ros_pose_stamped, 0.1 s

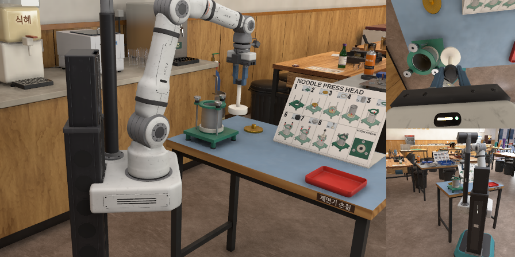R 426 286 279, -1 0 -100, 67 -74 0, 31. Base. Camera 49 -1415 656, 11 94 -32, 99 -11 3
pose: {position: {x: 0.4263, y: 0.2857, z: 0.2787}, orientation: {x: -0.933, y: -0.360, z: 0.004, w: 0.001}}
gripper: {position: 0.0311}
base: {forward: 0.0000, left: 0.0000, turn_left: 0.000}

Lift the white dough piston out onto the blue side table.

pose: {position: {x: 0.4342, y: 0.2780, z: 0.2268}, orientation: {x: -0.933, y: -0.360, z: 0.005, w: 0.000}}
gripper: {position: 0.0000}
base: {forward: 0.0003, left: 0.0000, turn_left: 0.000}
